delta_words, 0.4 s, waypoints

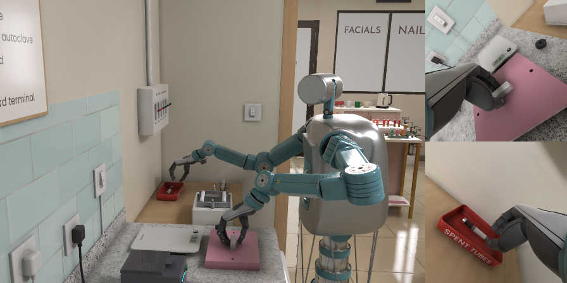R -169 569 1849, -27 96 3, -95 -27 12, 23, tips 15 28 124, 21 66 125, 4 66 125. L 72 555 1147, 0 100 -1, 100 -1 -7, 23, tips 15 -28 124, 21 -66 125, 4 -66 125. Base. Camera 1508, 0 20 98, 100 -1 0

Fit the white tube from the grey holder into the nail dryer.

R right 156 up 2 away 55 tipnear 1 ccw 2 tipright 11 open 1t500500500i500500500m500501500 L right 0 tipaway 0 open 1t500500500i500500500m500500500 B500500500
